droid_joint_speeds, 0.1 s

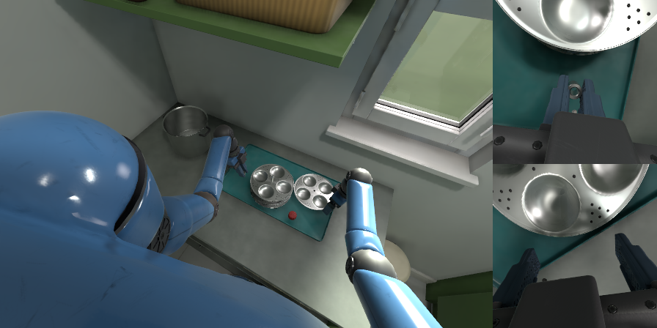R joints -14 34 49 2 -83 -54, 615 -78 51, 1 3 -100, 92 -39 0, 94. L joints 24 22 71 22 -102 -110, 532 333 81, 2 -39 -92, -100 -2 -1, 17. Torso joints 740. Base. Camera 93 40 876, 50 31 -81, 53 -85 0

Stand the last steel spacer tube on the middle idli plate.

[0.00, 0.01, -0.01, 0.00, 0.01, 0.00, 0.00, -0.21, -0.23, 0.97, 0.16, -0.31, 1.03, 1.00, 0.000, 0.000, 0.000, 0.00]
